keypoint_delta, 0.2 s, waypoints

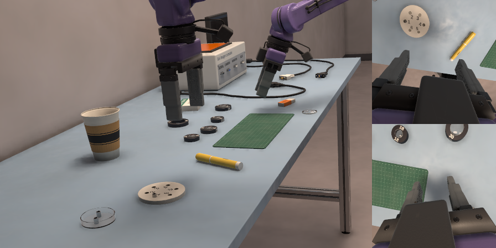R 184 315 1448, -40 92 3, 8 0 100, 52. L -24 225 954, 0 100 0, 41 0 91, 94. Camera 380, -3 26 96, 99 10 0

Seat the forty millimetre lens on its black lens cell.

R598514440484492500484492500 L501500500499500500499499500
